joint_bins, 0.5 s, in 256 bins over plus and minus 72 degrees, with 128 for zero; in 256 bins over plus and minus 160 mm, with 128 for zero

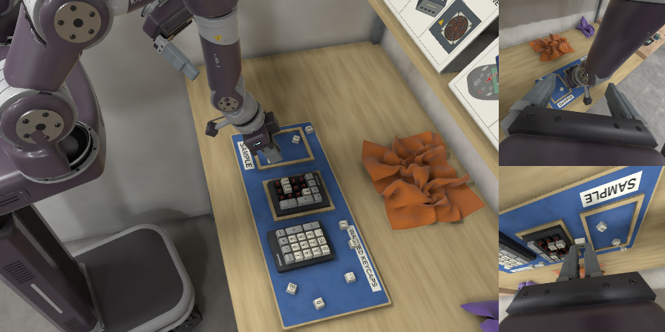R joints -1 36 34 105 26 -22 -4, 464 -216 932, 41 -16 -90, 36 93 0, 15. L joints -32 5 28 127 141 41 15, 368 -109 1161, 41 -74 -53, -87 -49 1, 94. Torso joints 828. Base. Camera 126 -725 1678, 29 54 -79, 88 -47 0

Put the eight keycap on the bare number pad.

127 154 91 127 229 125 90 30 128 128 128 128 128 128 128 255 128 128 128 128
